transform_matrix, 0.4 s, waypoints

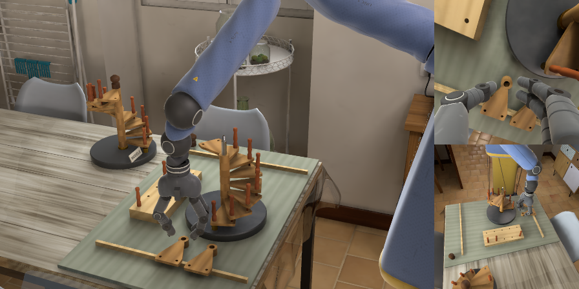R 708 147 816, 0 0 -100, -83 -55 0, 39, tips 0 -32 177, 15 30 178, -15 30 178. Base. Camera -166 1087 1735, 55 -69 -46, -79 -61 -3
matrix: 0.555 -0.832 -0.001 0.708 -0.832 -0.555 -0.004 0.147 0.003 0.003 -1.000 0.816; gripper: 0.039; thumb: 0.000 -0.032 0.177; index: 0.015 0.030 0.178; middle: -0.015 0.030 0.178
base: 0.000 0.000 0.000

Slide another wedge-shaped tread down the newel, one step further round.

matrix: 0.555 -0.832 -0.002 0.709 -0.832 -0.555 0.006 0.148 -0.006 -0.002 -1.000 0.788; gripper: 0.040
